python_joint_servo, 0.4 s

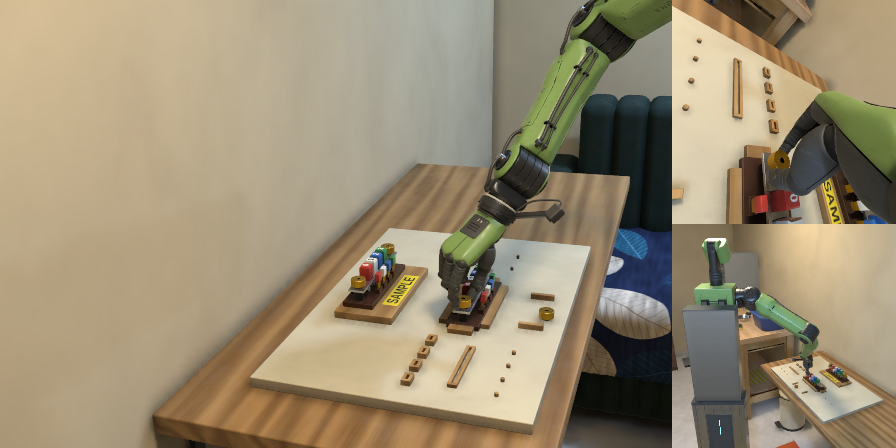R joints -44 57 93 -16 54, 276 -493 889, 3 -17 -98, 100 -7 4, 10, tips 15 29 124, 15 63 125, 6 44 69, -10 40 61. Torso joints 885. Base. Camera 1256 348 1491, -61 -71 -34, -75 66 -5
arm.servo_j([-0.766, 1.000, 1.629, -0.274, 0.942])
arm.gripper.move(0.010)
arm.move_thumb(0.015, 0.029, 0.124)
arm.move_index(0.015, 0.063, 0.125)
arm.move_middle(0.006, 0.044, 0.069)
arm.move_ring(-0.010, 0.040, 0.061)
torso.move(0.885)
base.move(0.000, 0.000, 0.000)

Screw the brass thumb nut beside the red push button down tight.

arm.servo_j([-0.694, 0.926, 1.710, -0.671, 1.437])
arm.gripper.move(0.000)
arm.move_thumb(0.016, 0.039, 0.121)
arm.move_index(0.017, 0.052, 0.123)
arm.move_middle(0.006, 0.044, 0.065)
arm.move_ring(-0.010, 0.041, 0.057)
